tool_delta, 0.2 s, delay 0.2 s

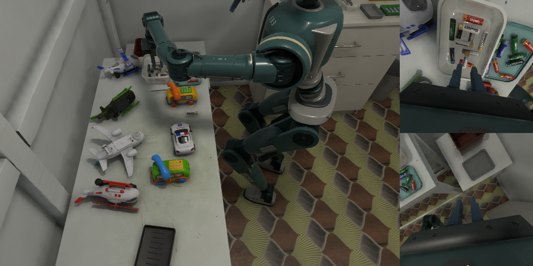R 162 687 1316, -42 90 9, 23 1 97, 18. L -184 781 998, 0 100 0, 100 0 7, 21. Base. Camera 1614, 0 79 62, 100 0 0

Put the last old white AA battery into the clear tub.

R500500500500500500501 L438540457500500459500
